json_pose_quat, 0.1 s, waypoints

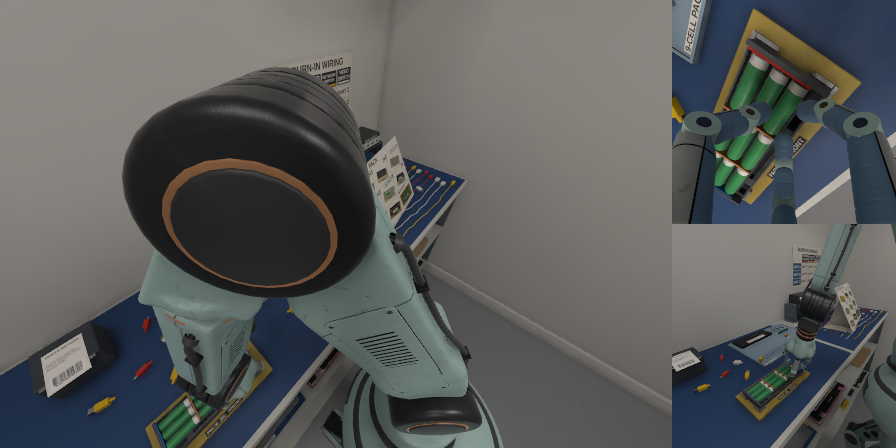R 284 206 51, 28 1 -96, -96 0 -28, 27, tips 0 -21 146, 19 11 147, -19 11 147. Base. Camera 26 149 680, 47 -53 -70, -75 -66 0
{"arm": {"position": [0.284, 0.206, 0.051], "rotation": [0.102, -0.702, 0.698, -0.095], "gripper": 0.027, "thumb": [0.000, -0.021, 0.146], "index": [0.019, 0.011, 0.147], "middle": [-0.019, 0.011, 0.147]}, "base": [0.000, 0.000, 0.000]}

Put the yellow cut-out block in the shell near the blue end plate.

{"arm": {"position": [0.292, 0.206, 0.073], "rotation": [0.103, -0.673, 0.727, -0.090], "gripper": 0.009, "thumb": [0.000, -0.013, 0.143], "index": [0.008, 0.005, 0.142], "middle": [-0.008, 0.005, 0.142]}}
